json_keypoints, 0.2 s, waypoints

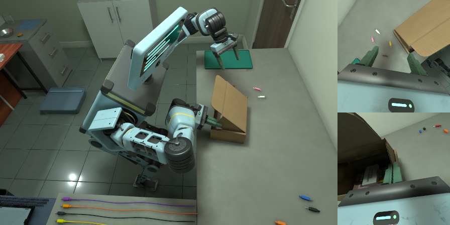R 518 -103 111, 94 -7 -34, -9 -100 -3, 1. L 548 172 256, 42 -18 -89, -75 -62 -24, 80. Base. Camera 478 -726 927, -19 62 -76, 98 19 -9
{"right": {"points": [405.7, -94.3, 151.5, 519.1, -92.6, 111.0, 517.2, -114.0, 110.4]}, "left": {"points": [496.9, 192.9, 362.4, 510.0, 140.7, 244.0, 585.5, 202.5, 267.7]}, "base": [0.0, 0.0, 0.000]}

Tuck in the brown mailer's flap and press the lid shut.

{"right": {"points": [409.3, -93.4, 153.8, 521.4, -93.3, 109.8, 519.4, -113.3, 109.3]}, "left": {"points": [513.4, 160.9, 377.3, 508.8, 123.6, 252.8, 598.4, 160.8, 278.9]}, "base": [-0.6, 0.1, 0.000]}
